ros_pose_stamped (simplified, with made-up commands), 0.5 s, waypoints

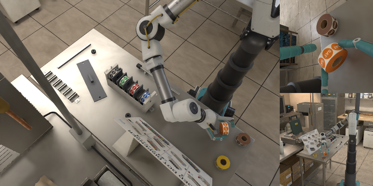R 358 56 52, -36 68 -64, 30 -56 -77, 54, tips 0 -29 197, 33 14 199, -33 14 199. Base. Camera 855 -137 998, -43 -22 -88, -48 87 1
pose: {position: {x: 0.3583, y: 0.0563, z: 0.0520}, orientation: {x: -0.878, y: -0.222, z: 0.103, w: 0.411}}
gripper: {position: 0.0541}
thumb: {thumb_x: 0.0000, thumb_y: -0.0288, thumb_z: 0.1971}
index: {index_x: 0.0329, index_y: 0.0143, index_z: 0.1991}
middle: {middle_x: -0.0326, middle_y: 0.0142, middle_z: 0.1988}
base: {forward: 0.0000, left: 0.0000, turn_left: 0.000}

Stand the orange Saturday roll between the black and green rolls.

pose: {position: {x: 0.3611, y: 0.0046, z: 0.1636}, orientation: {x: -0.885, y: -0.194, z: 0.086, w: 0.414}}
gripper: {position: 0.0391}
thumb: {thumb_x: 0.0000, thumb_y: -0.0286, thumb_z: 0.1971}
index: {index_x: 0.0196, index_y: 0.0111, index_z: 0.1967}
middle: {middle_x: -0.0195, middle_y: 0.0112, middle_z: 0.1965}
